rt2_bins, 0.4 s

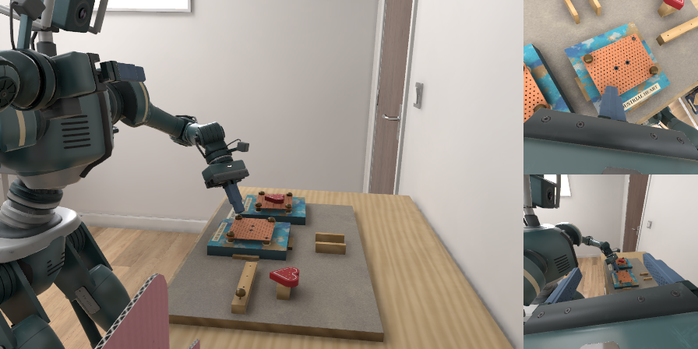R 322 -258 416, 3 100 -7, 97 -1 24, 110. L 393 203 86, 48 -31 -82, -54 -84 0, 0. Base. Camera 707 -846 458, -23 94 -25, 97 24 2

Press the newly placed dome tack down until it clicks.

0 128 128 128 128 128 128 0 128 128 116 128 128 128 254 128 128 128
